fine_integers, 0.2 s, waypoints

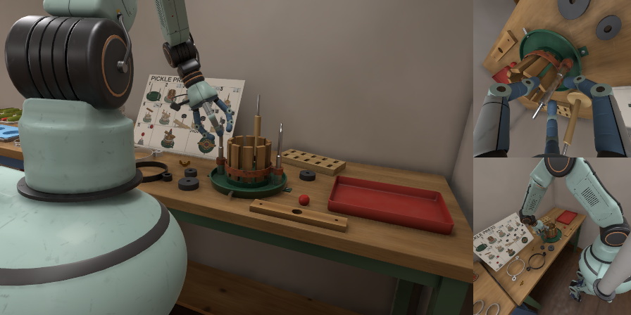R 457 25 142, 1 -50 -86, 86 44 -25, 45, tips 0 -31 146, 26 15 146, -27 16 146. Base. Camera -321 -384 366, 86 39 -32, 42 -91 2
45664,2478,14163,13880,24323,-6543,4543,0,-3093,14646,2619,1486,14612,-2686,1569,14613,0,0,0

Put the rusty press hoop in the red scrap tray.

45752,2535,11061,13858,24336,-6491,4591,0,-3115,14620,2645,1511,14621,-2720,1579,14622,13,-9,-2
